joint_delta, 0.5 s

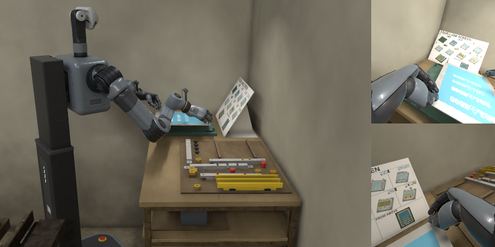R joints 25 34 -43 99 -16 -82 145, 663 -205 994, 74 18 -64, 23 -97 0, 0, tips 17 42 123, 24 57 124, 6 57 124, -14 43 56. L joints 34 78 -65 114 27 -7 107, 571 152 991, 5 -76 -64, -100 -7 0, 0, tips 16 -39 123, 24 -52 124, 6 -55 124, -14 -43 56. Torso joints 732. Base. Camera -622 -1659 1597, 58 75 -31, 79 -61 1

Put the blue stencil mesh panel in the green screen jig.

R575424470339492553532500t502515493i499494498m500491496r500500500 L633465353363584594459500t502484494i500504498m500509496r500500500 B500500500
